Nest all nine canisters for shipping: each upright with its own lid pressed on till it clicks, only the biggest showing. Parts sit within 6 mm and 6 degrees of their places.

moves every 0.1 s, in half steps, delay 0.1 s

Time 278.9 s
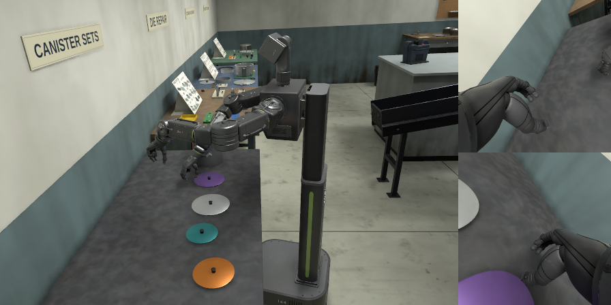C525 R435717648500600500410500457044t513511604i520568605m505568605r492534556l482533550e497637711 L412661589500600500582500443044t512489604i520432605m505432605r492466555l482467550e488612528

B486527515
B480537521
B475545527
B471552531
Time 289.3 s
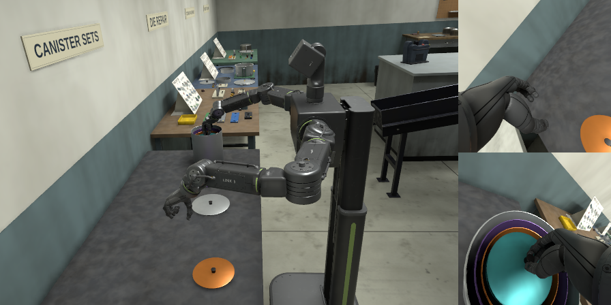C525 R455687724496600497435500576005t514528604i521550606m505543605r491536547l482535543e542619689 L448661481500600500594500467044t512489604i520432605m505432605r492466555l482467550e538612441

R504504499507500505500
R506506497507500507500
R510504499
R512502498
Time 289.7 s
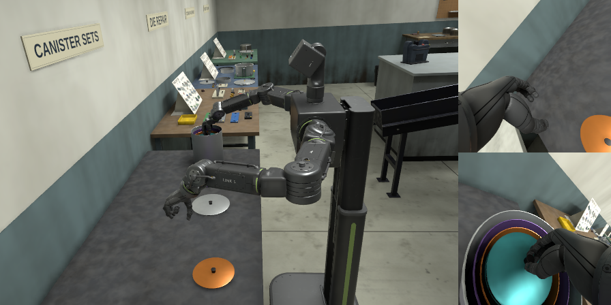C525 R455687724494600500435496576006t513528604i520549606m505543605r491536547l482535543e543620689 L448661481500600500594500467044t512489604i520432605m505432605r492466555l482467550e538612441

R512500498
R510502499
R508506499
R506510499
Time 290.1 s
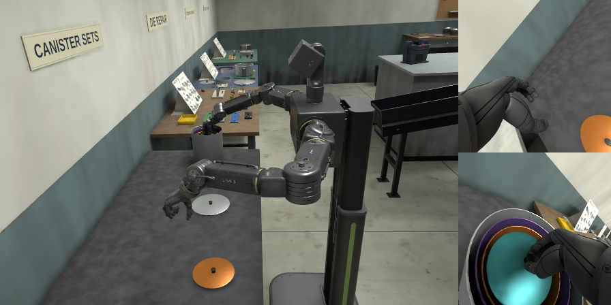C525 R456688724493600502435494576005t514528604i521550606m505543605r491536547l482535543e545620690 L448661481500600500594500467044t512489604i520432605m505432605r492466555l482467550e538612441

R502514500
R500518500
R500520500
hold
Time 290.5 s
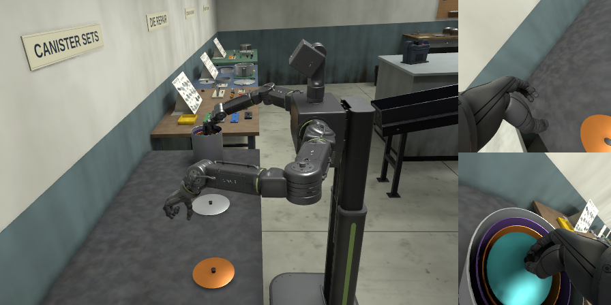C525 R456688724492600502435494576005t514529604i521550606m505544605r491536547l482535543e544620689 L449661481500600500594500467044t512489604i520432605m505432605r492466555l482467550e538612441

Rt500510497i498491497m499496497
hold
hold
hold
